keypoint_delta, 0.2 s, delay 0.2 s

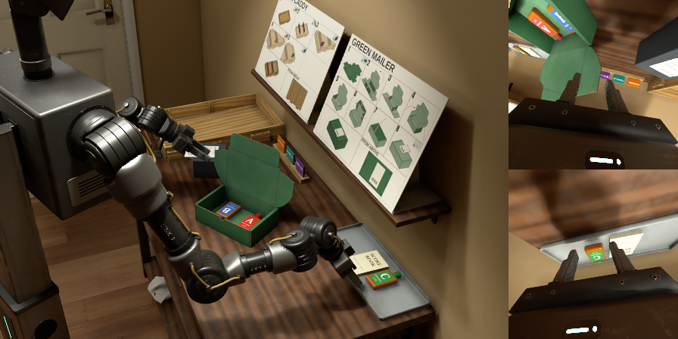R 258 1125 1195, 50 85 18, -35 1 94, 58. L -159 1022 1640, 77 64 3, -12 11 99, 45. Base. Camera 1969, 0 55 84, 100 0 0

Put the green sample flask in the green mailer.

R514503505500500499500500499 L500500500 B500500500
